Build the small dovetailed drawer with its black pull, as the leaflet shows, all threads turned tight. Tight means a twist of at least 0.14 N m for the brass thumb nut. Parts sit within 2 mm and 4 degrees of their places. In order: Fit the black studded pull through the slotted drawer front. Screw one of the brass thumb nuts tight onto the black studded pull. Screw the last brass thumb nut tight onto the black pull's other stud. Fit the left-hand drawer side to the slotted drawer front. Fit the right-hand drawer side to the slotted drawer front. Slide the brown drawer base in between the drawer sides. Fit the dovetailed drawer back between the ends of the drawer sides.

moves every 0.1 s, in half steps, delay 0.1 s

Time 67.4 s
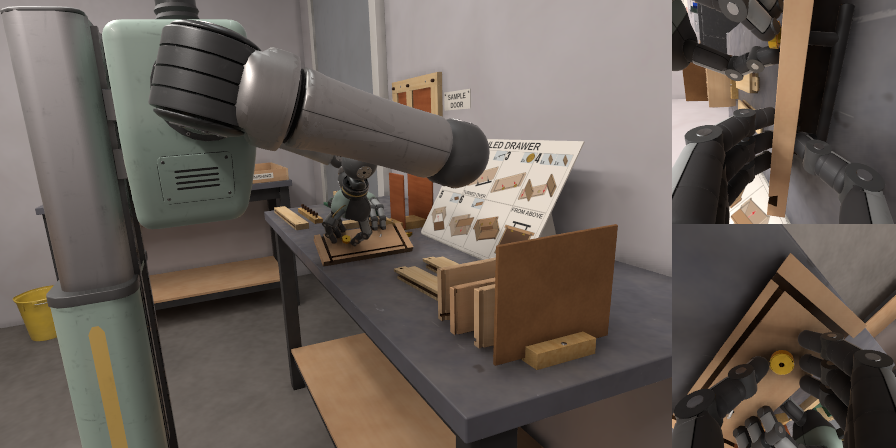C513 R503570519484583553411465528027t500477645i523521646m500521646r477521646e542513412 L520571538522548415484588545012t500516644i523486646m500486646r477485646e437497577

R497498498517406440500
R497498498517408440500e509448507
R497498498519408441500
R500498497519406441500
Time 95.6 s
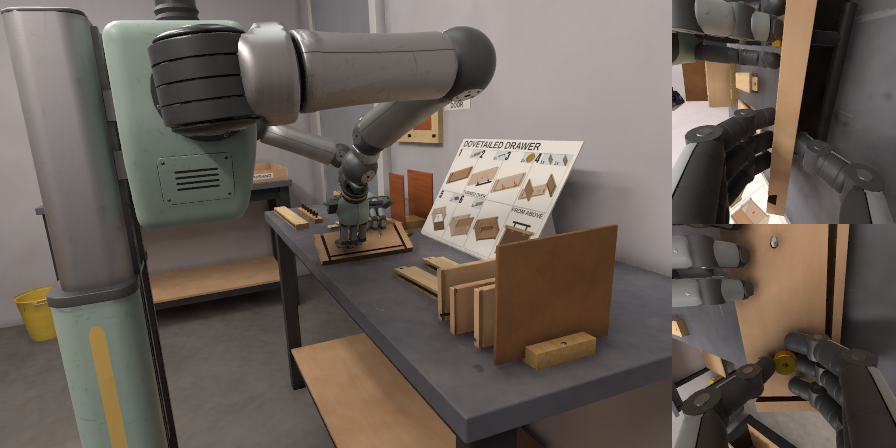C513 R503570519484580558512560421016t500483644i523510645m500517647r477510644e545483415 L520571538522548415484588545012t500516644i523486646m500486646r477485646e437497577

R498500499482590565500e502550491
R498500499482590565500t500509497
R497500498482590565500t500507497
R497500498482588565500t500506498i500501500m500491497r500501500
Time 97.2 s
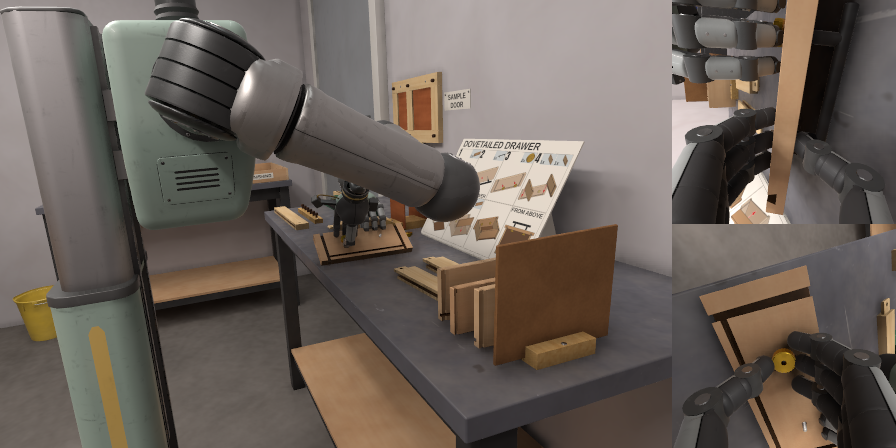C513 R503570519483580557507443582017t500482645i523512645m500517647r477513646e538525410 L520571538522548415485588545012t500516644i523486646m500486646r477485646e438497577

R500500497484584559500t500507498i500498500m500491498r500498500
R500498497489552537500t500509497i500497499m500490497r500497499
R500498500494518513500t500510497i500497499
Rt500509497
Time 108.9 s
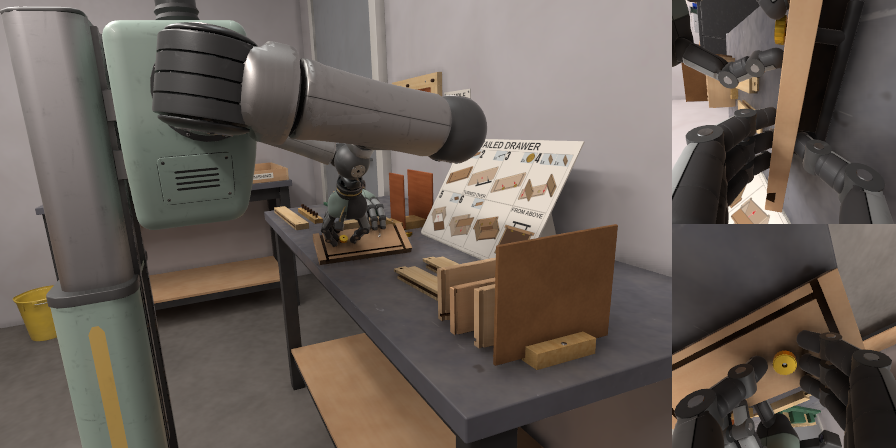C513 R502570521489584553403480512026t500477645i523519647m500520647r477520646e543505417 L520571538522548415485588545012t500515644i523486646m500486646r477485645e438497577

R498502499t500505499m500499500r500496500
Rt500505498i500499499m500497499r500499500
Rt500509497i500497499m500495498r500498499
Rt500512495i500496498m500493497r500496498
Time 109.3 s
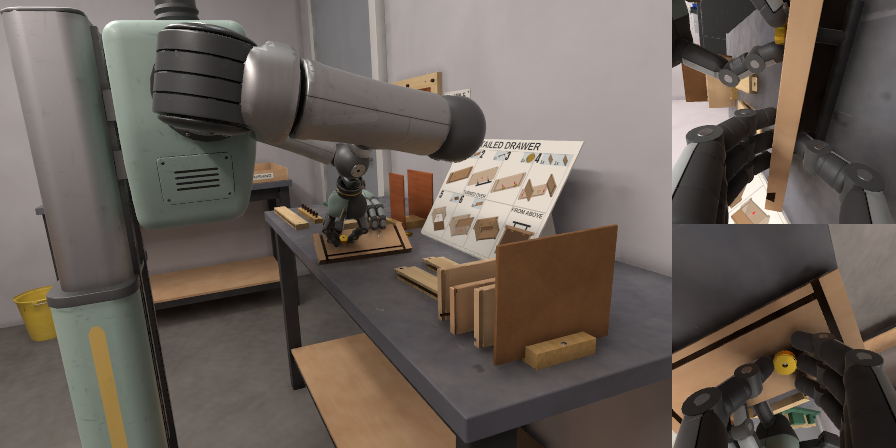C513 R502570521488585552403480511018t500482645i523515646m500518647r477516646e543505417 L520571538522548415485588545012t500516644i523487646m500486646r477485646e438497577

R498500499499508504500m500493498
R497500498494540523500i500496499m500491498r500496499
R496500499489574545500r500498500
R497500500486590556500t500509497
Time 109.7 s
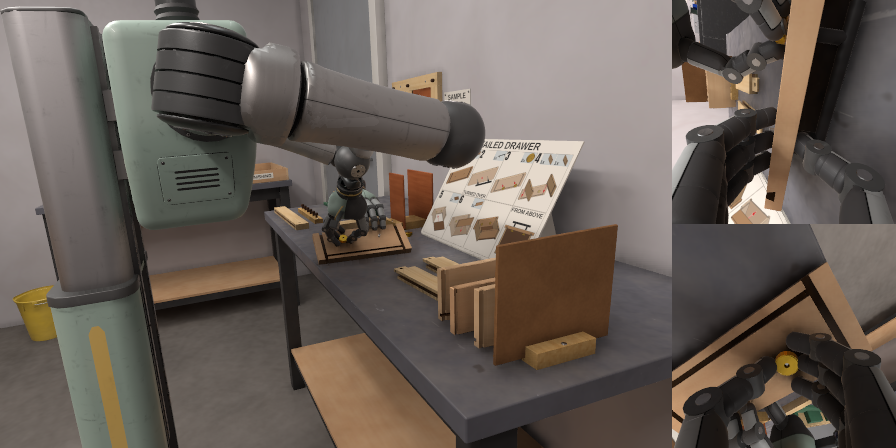C513 R502570521488585552410469530017t500485644i523511645m500519647r477512644e542507417 L520571538522548415485588545012t500516644i523487646m500486646r477484646e438497577

R500498500487596558500m500489497
R500500500487598558500
R500500500485596557500
R497500498487594558500e481534505
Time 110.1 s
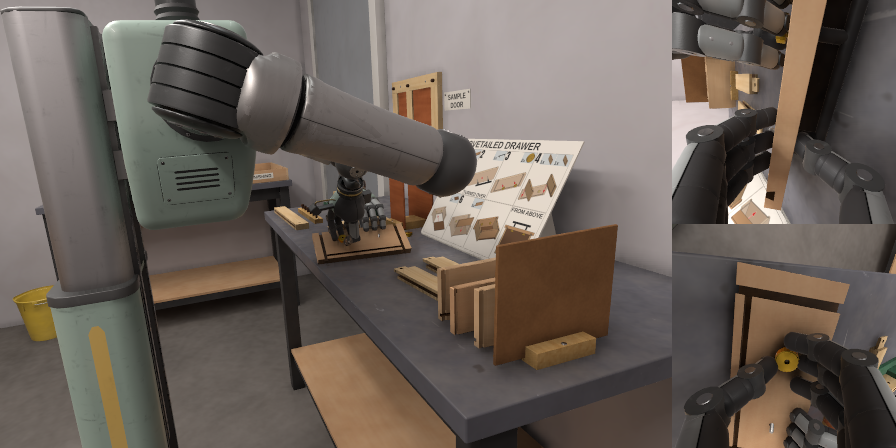C513 R502570521489585552469447579015t500485644i523509645m500519647r477512645e539517416 L520571538522548415485588545012t500516644i523487646m500486646r477484646e438497577

R496500499487596558500e490516503
R496498499487596558500i500499500m500490497e492510504
R497498498487594558500t500506498e498502503
R497498498485596560500t500505498m500492498
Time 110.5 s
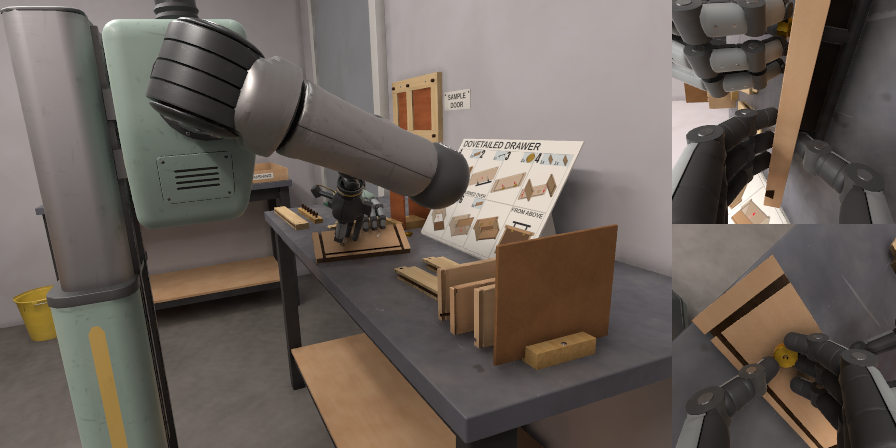C513 R502571521489585552548459577012t500487643i523509644m500517646r477512645e536522416 L520571538522548415485588545012t500516644i523487646m500486646r477484646e438497577

R500496500488588554500t500503499i500501500m500495499r500501500e486522504
R500498500493558535500t500501499m500499499r500501500
Rt500501500m500501500
Rt500501499
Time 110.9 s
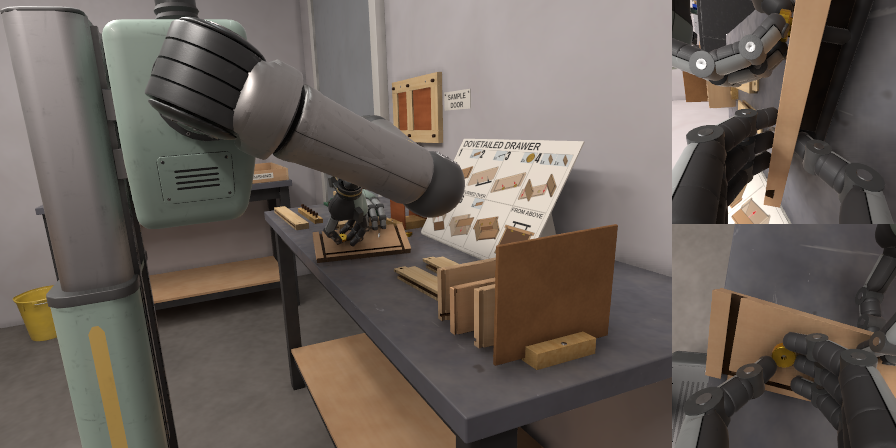C513 R502571521488585552589486544014t500484644i523509644m500516646r477512645e535525417 L520571538522548415485588545012t500516644i523487646m500486646r477484646e438497577

Ri500501500m500502500r500501500
Rt500501499i500502500m500502500r500502500
Rt500499499i500504500m500504500r500504500
Rt500496500i500508501m500505500r500506501
Rt500494500i500509501m500505500r500506501
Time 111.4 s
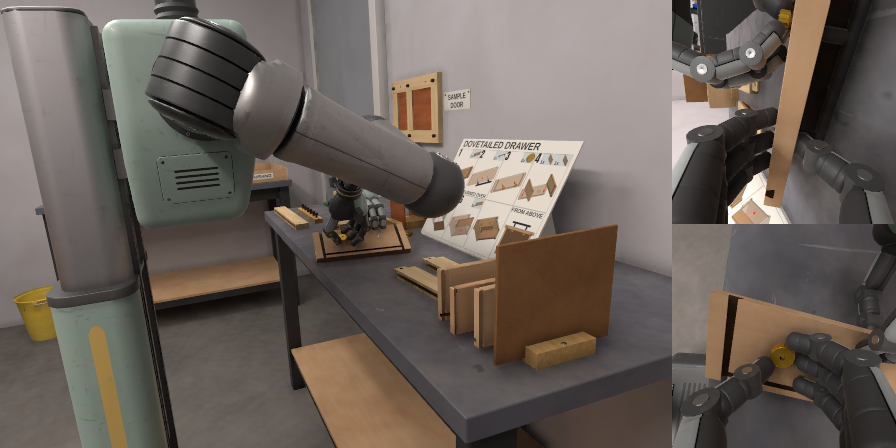C513 R502571521488585552589486543019t500482644i523512644m500519646r477515645e535525417 L520571538522548415485588545012t500516644i523487646m500486646r477484646e438497577

Rt500494501i500507502m500505501
R498498499501494496500t500495501i500505501m500505501r500503501
R498498499506462477500t500498501i500503501m500505501r500502501
R498500499511428455500t500500501i500503501
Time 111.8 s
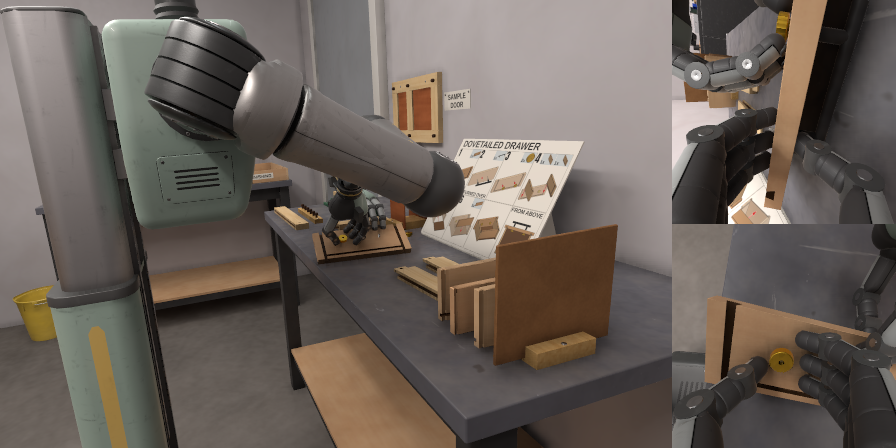C513 R502570521489585552586482548029t500476645i523520646m500522646r477520646e535525417 L520571538522548415485588545012t500516644i523487646m500486646r477484645e438497577

R498500499512412446500t500501500m500504501
R498500499514406444500i500502501e520456501
R498500499513406442500
R498500499512408443500r500502501
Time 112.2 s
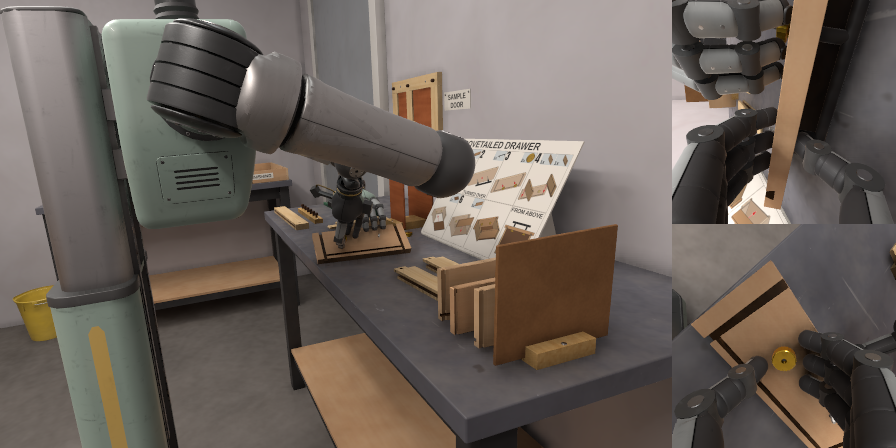C513 R502570521489585552527452584031t500476645i523522647m500525646r477520646e538518416 L520571538522548415485588545012t500516644i523487646m500486646r477484645e437497577

R497500498512406443500m500501501
R497500498512406443500
R497500498514406444500i500499500m500500501e511452506
R496500499514406444500
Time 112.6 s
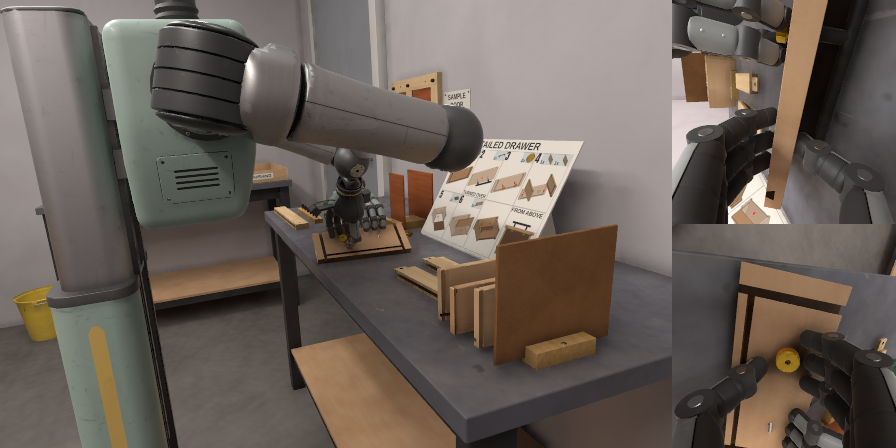C513 R502570521489585552449450570031t500476645i523523647m500525647r477520646e542509417 L520571538522548415485588545012t500516644i523487646m500486646r477484645e438497577

R497500498513406442500m500500501
R497500498513406442500m500499500r500503501
R498500499512406443500
R498500499512408443500e500446513
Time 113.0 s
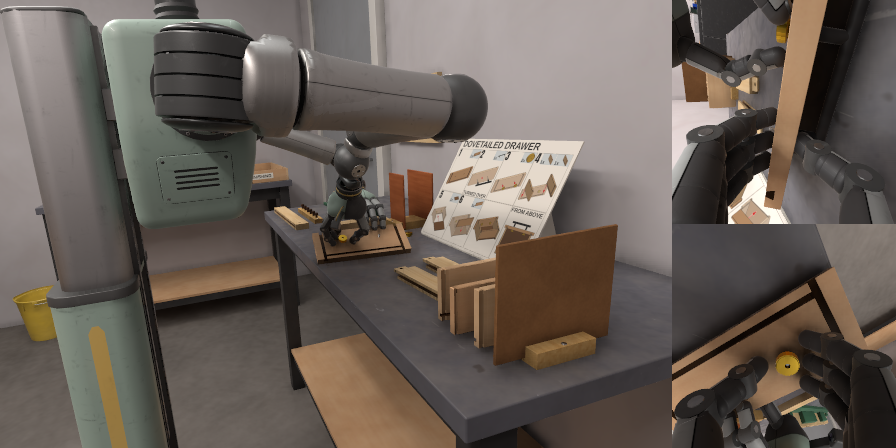C513 R502570521489584552402480510030t500477645i523522647m500524647r477521647e543498418 L520571538522548415485588545012t500516644i523487646m500486646r477484645e438497577

R498500499514408444500r500502500
R498500499514408444500m500498499
R496500499515406443500
R496500499512412446500m500498500r500499500e489450517
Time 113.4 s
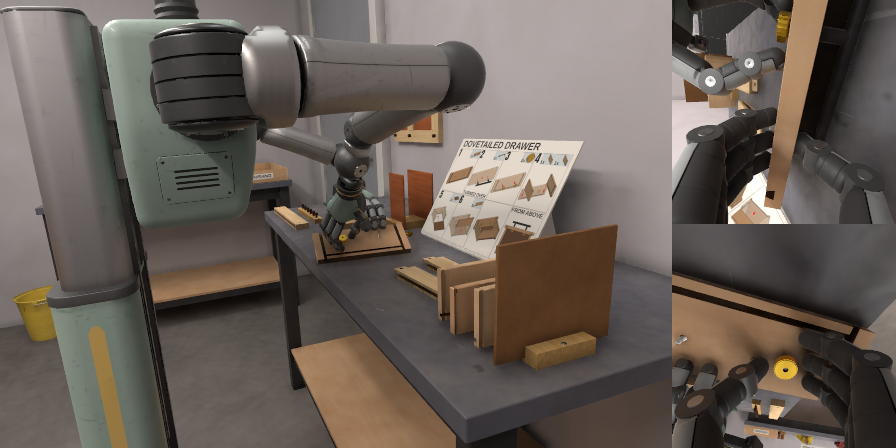C513 R502570521489584552419523446028t500477645i523522647m500523647r477523647e543487420 L520571538522548415485588545012t500516644i523487646m500486646r477484645e438497577

R498500499506444467500
Rm500499500
R498500499501498498500
hold
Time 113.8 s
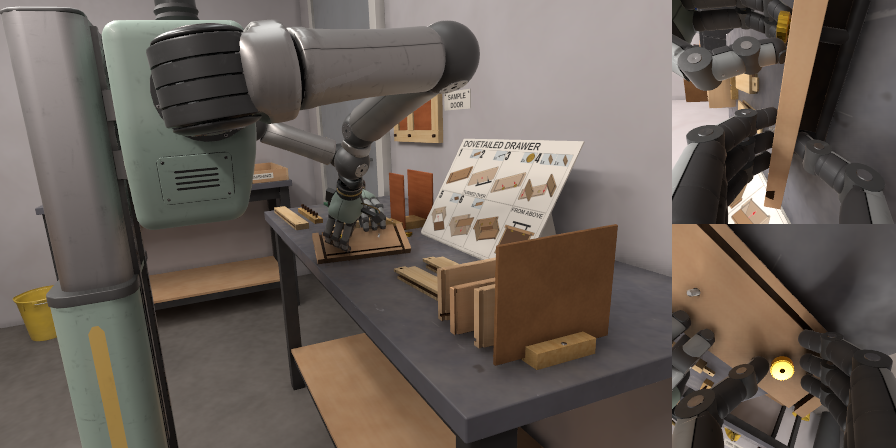C513 R502571521489585552448539424027t500477645i523522647m500522647r477522647e542480422 L520571538522548415485588545012t500516644i523487646m500486646r477484645e438497577

Rt500499501
R494498501
R492498504503502500500
R488496506506502499500t500501501i500497500m500498500r500498500
Rt500504500i500494500m500495500r500494500
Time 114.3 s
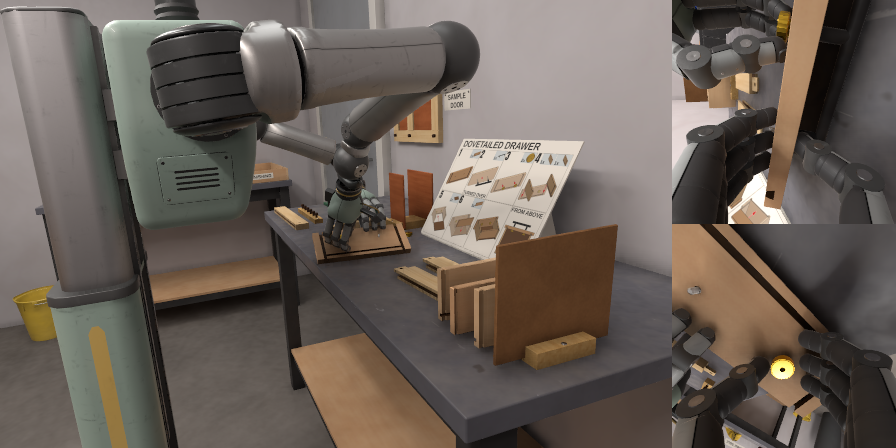C513 R502570521490584553448541425026t500478645i523522647m500522647r477522647e542480422 L520571538522548415485588545012t500516644i523487646m500486646r477484645e437497577

R494500501503502500500t500505500
R497500500t500505500i500495500m500495500r500495500
Rt500503499i500498499m500499500r500499499
Rt500508497i500497499m500498499r500498499
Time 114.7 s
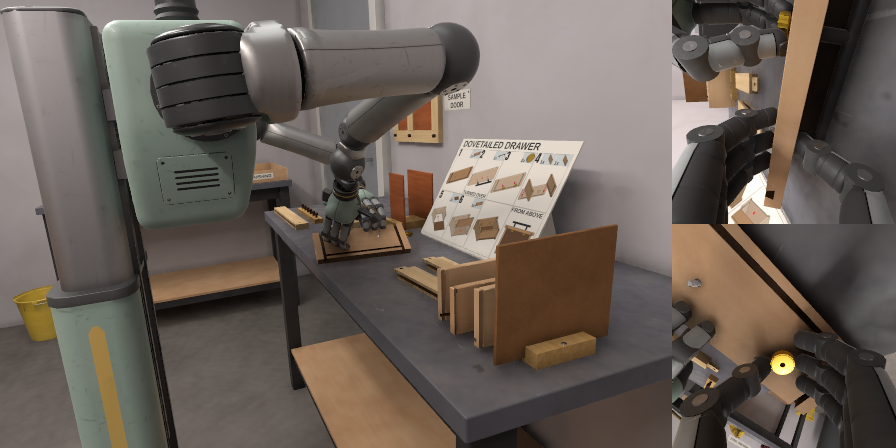C513 R501570522491583555447543427019t500480645i523517647m500517647r477517647e542480422 L520571538522548415485588545012t500516644i523487646m500486646r477484646e438497577

Rt500512495i500495498m500495498r500496498
R496500499499500502500
R496500499498506506500t500512496i500495499m500492498r500495499
R496502499496538525500t500511496i500497499r500497499
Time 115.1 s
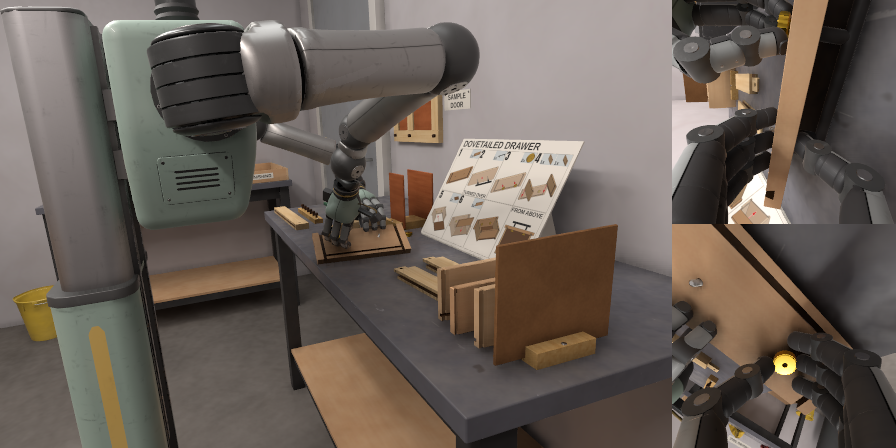C513 R501570522490583555447542426017t500483644i523512645m500518646r477513645e542480422 L520571538522548415485588545012t500516644i523487646m500486646r477484646e437497577

R497502498491572547500
R497500498489588558500i500498499m500491497e506554489
R497500498488590560500
R497502498488592560500
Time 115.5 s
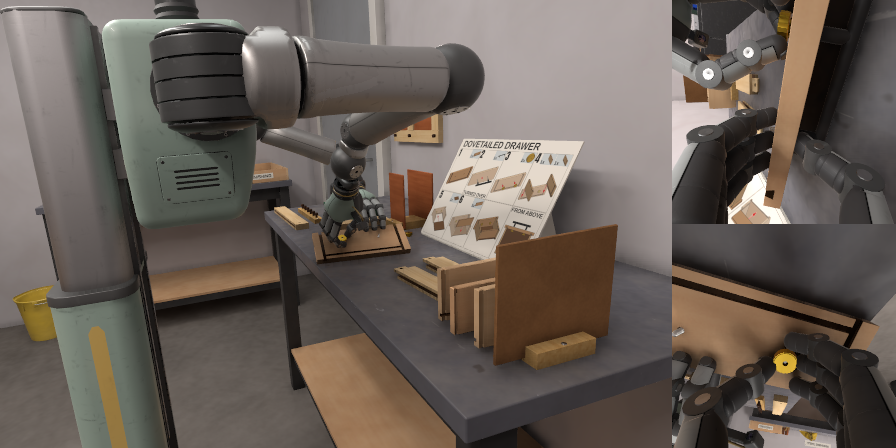C513 R501570522490583555408514463016t500484644i523509644m500517646r477510644e543488420 L520571538522548415485588545012t500516644i523487646m500486646r477484646e438497577

R498504496488594560500r500499500
R497504495487594561500m500492498e497558490
R497504495490592561500
R494504495488590560500
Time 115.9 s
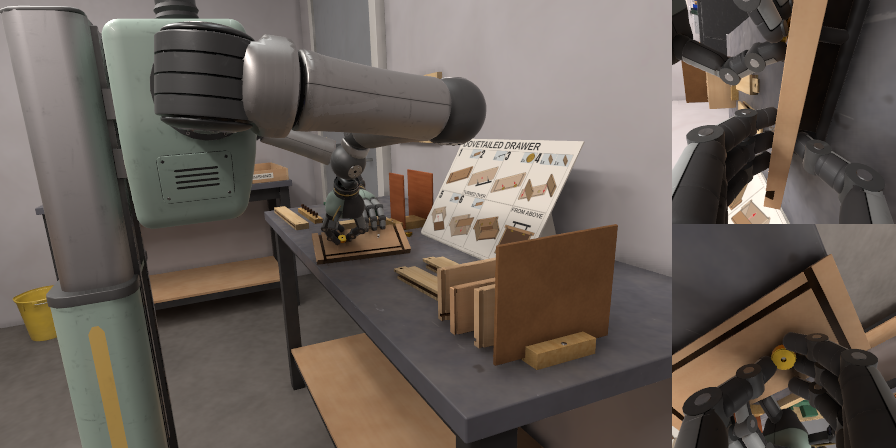C513 R502569523491583555409471529013t500484644i523509644m500515646r477510644e543499418 L520571537522548415485588545012t500515644i523487646m500486646r477484646e438497577

R492504494487590561500t500509497e488550498
R492502497489592562500t500509497i500501500e487546500
R494500498489594562500t500506498i500502501m500494498r500502501
R492500497489592562500m500493498
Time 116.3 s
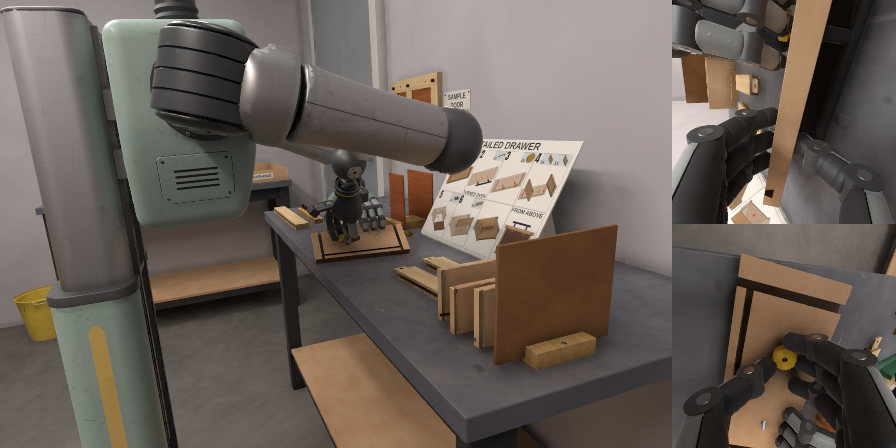C513 R502570522491583554465446577014t500485644i523509644m500517646r477510644e541509417 L520571538521548415485588545012t500516644i523487646m500486646r477484646e437497577

R494498498491586557500t500504498m500494498r500501500
R497498498494556536500t500502500i500499500m500498500r500499500
Rt500499500i500499499m500499500r500499499
Ri500500499m500500499
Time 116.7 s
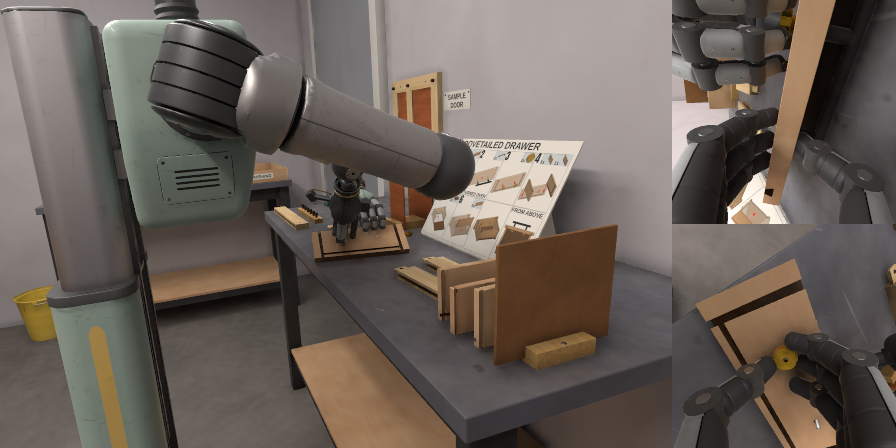C513 R501570522490583555523448583016t500484644i523510645m500518647r477510645e538519416 L520571538521548415485588545012t500516644i523488645m500486646r477484646e438497577

R497498498499502502500r500501500
R497498498t500500499i500502500m500501500r500502500
Rt500498499i500504500m500503500r500504500
Rt500496499i500505500m500505500r500505500
